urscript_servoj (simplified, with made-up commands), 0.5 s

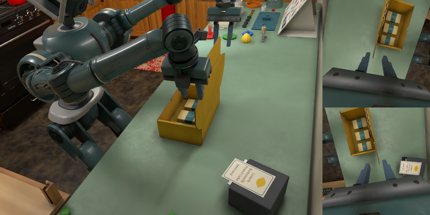R joints 110 24 -87 44 -68 105 -65, 586 -186 253, -1 31 -95, 100 5 0, 36. L joints 116 27 -100 56 -56 94 -55, 572 154 241, 2 -32 -95, -100 -4 0, 35. Torso joints 322. Base. Camera 817 -742 675, -41 68 -61, 90 43 -12
right: servoj([1.9262, 0.4177, -1.5103, 0.7757, -1.1788, 1.8246, -1.1429])
right: rq_move(172)
left: servoj([2.0187, 0.4628, -1.7393, 0.9847, -0.9847, 1.6353, -0.9585])
left: rq_move(173)
set_torso([0.322])
set_base([0.000, 0.000, 0.0000])

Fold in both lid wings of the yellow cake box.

right: servoj([1.9085, 0.4301, -1.5120, 0.8180, -1.1845, 1.7960, -1.1208])
left: servoj([2.0183, 0.4643, -1.7392, 0.9877, -0.9852, 1.6348, -0.9575])
set_base([0.000, 0.000, -0.0001])
